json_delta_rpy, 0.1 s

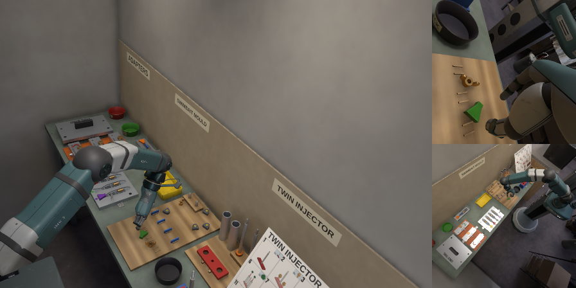R 268 -456 82, 14 11 -98, -62 78 0, 23, tips 15 20 124, 15 73 125, 7 43 74. Base. Camera -543 -73 1069, 63 -53 -57, -58 -81 12

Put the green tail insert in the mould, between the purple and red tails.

{"arm": {"position": {"x": -1.8, "y": -0.2, "z": -9.0}, "rotation": {"roll": 0.2, "pitch": -0.2, "yaw": 0.0}}}
